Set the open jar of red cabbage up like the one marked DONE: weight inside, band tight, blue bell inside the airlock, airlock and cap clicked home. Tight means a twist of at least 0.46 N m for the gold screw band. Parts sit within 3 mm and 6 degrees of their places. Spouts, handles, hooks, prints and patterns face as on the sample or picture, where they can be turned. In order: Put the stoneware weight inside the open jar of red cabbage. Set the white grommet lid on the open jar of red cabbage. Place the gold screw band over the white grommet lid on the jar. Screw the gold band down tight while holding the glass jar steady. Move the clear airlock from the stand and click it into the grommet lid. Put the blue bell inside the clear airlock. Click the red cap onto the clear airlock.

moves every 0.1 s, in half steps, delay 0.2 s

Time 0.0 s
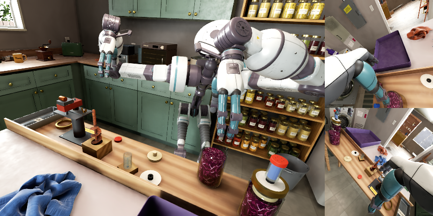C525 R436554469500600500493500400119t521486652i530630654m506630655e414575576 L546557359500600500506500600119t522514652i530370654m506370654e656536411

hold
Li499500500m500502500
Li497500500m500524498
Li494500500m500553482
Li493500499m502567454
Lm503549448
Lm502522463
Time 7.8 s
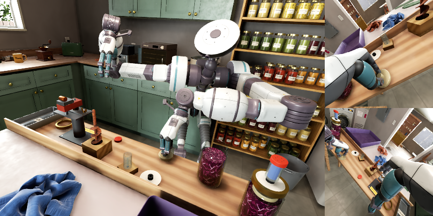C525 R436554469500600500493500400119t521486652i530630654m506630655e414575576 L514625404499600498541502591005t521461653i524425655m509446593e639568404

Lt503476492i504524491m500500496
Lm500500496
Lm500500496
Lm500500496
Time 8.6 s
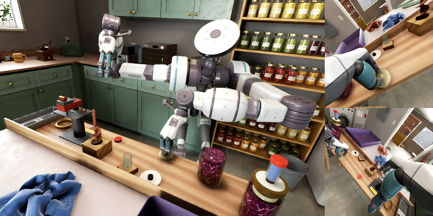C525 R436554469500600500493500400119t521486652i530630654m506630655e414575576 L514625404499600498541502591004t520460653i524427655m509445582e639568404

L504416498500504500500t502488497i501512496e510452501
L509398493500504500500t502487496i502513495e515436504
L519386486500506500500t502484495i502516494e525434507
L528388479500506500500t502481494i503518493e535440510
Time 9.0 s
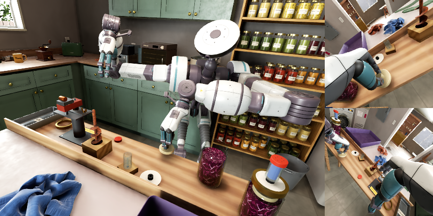C525 R436554469500600500493500400119t521486652i530630654m506630655e414575576 L514613403499600498543502590005t522461653i524426655m509445579e640563404

L541400471500508500500t503479493i504520492e550452513
Re498504498 L550404462500508500500t503477492i504523491
L563420453502508500500t503476492i504524491
L573434446502508500500e577480520
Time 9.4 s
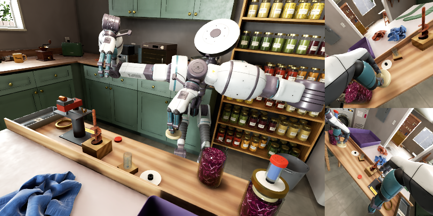C525 R436554469500600500493500400119t521486652i530630654m506630655e414574577 L521590399499600498547502588004t522460653i525427654m509444579e647550406

L582444439500508500500
L588458438500506500500
L588472438500506500500
L584484439500506500500e575512526
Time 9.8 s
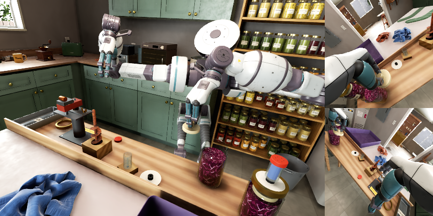C525 R436554469500600500493500400119t521486652i530630654m506630655e414575576 L537577387499600499552502585004t521460653i524427655m509444579e663546410

L571506448500506500500e563516523
L554520460
L530530479
L511530491
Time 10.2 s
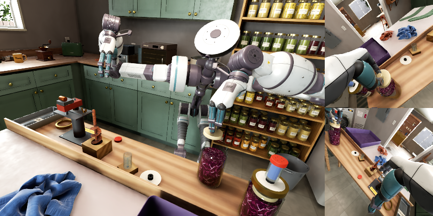C525 R436554469500600500493500400119t521486652i530630654m506630655e414575577 L553575376499600499556502583004t521460653i524427655m509444579e678549415

L502520498
hold
hold
Lt505475492
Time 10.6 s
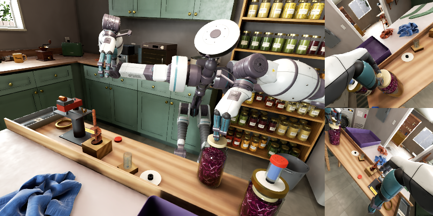C525 R436554468500600500493500400119t521486652i530630654m506630655e414575577 L556580373499600499556502583004t521460653i524427655m509444579e682553417

hold
hold
hold
L500510498
L500524498500502500500
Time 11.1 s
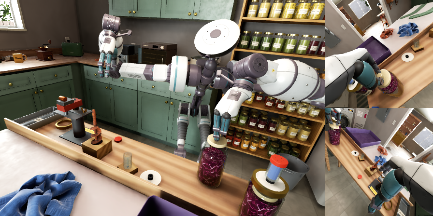C525 R436554469500600500493500400119t521486652i530630654m506630655e414575577 L556580373499600499556502583004t522460653i524427655m509444579e682553417

L500536498
L500538498
L500538500e506514501
L500538502
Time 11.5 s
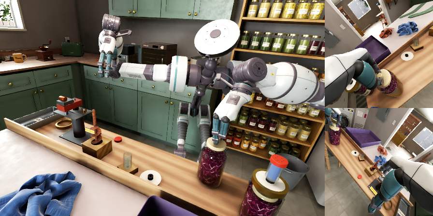C525 R436554469500600500493500400119t521486652i530630654m506630655e414575577 L556585373499600499556502583004t522460653i524427655m509444579e683556416

L500530502
L500522500
hold
L500504500
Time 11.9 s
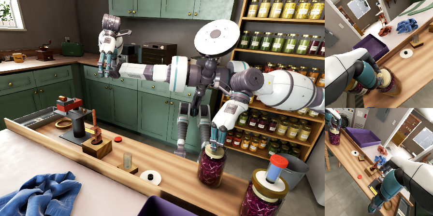C525 R436554469500600500493500400119t521486652i530630654m506630655e414575576 L556592373499600499557502582004t522460653i524427655m509444579e684559417

L500500500
hold
Lt503482494i503518493
Lt501494498i501506498
L500498500t500501500i500499500
hold
L500494500i500499500
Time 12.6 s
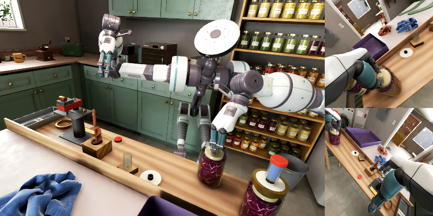C525 R436554469500600500493500400119t521486652i530630654m506630655e414575576 L556594373499600499556502583005t522461653i524427655m509444579e684560417

L500482500t501500500i500499500
L500466500t500502500i499497500
L500450500t500503500i499497500
L498444500t500502500i499496500m500501503e490464499
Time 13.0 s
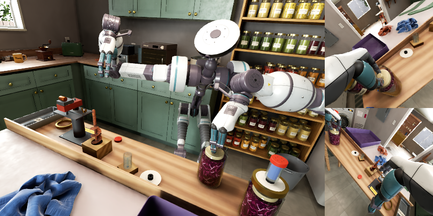C525 R436554469500600500493500400119t521486652i530630654m506630655e414575576 L556592373499600499556502583008t521462653i524424655m509444579e684559417

L498462500t500499500m500500505
Lt500499500m500503507
Lm500501508
Lm500500506
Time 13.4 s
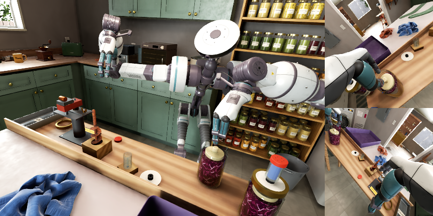C525 R436554469500600500493500400119t521486652i530630654m506630655e414575576 L556582373499600498556502583011t521464653i523421655m509445581e683554417

Lm500499505
hold
Lt500501500i500498500
Lt500512502i499486502m500500501
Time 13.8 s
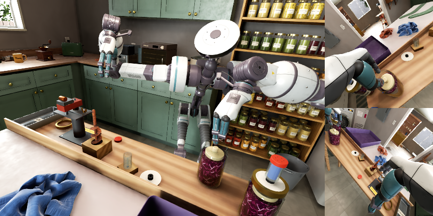C525 R436554469500600500493500400119t521486652i530630654m506630655e414575576 L556583373499600499556502583010t522464653i523420655m509446589e683554417

Lt499529503i498468502m500500501
Lt500542500i499459499m500500502
Lt501535497i500468496
Lt500524495i500481495
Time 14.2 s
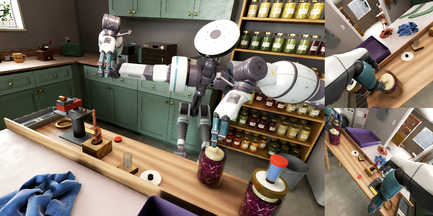C525 R436554469500600500493500400119t521486652i530630654m506630655e414575576 L556583373499600499556502583041t521483656i521397658m509446591e683554417

Lt500511497
hold
hold
hold
